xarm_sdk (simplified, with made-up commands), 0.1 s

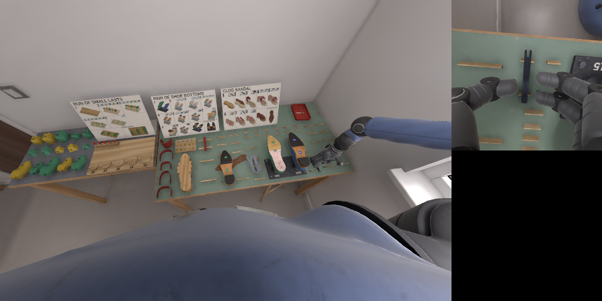R 515 -617 49, -3 -1 -100, -15 99 0, 24, tips 0 -24 159, 15 22 160, -15 22 160. Base. Camera 119 -12 943, 49 0 -87, -1 -100 -1
arm.set_servo_cartesian([514.6, -616.8, 48.7, -179.8, -2.0, -171.4])
arm.set_gripper_position(132)
arm.move_thumb(0.0, -23.9, 158.8)
arm.move_index(15.2, 22.1, 160.4)
arm.move_middle(-15.2, 22.4, 160.0)
base.move(0.0, 0.0, 0.0)

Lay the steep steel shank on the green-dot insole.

arm.set_servo_cartesian([513.1, -615.7, 52.9, -180.1, -6.6, -171.9])
arm.set_gripper_position(134)
arm.move_thumb(0.0, -23.5, 158.9)
arm.move_index(15.2, 22.2, 160.3)
arm.move_middle(-15.2, 22.8, 160.7)
base.move(-0.1, 0.0, -0.1)
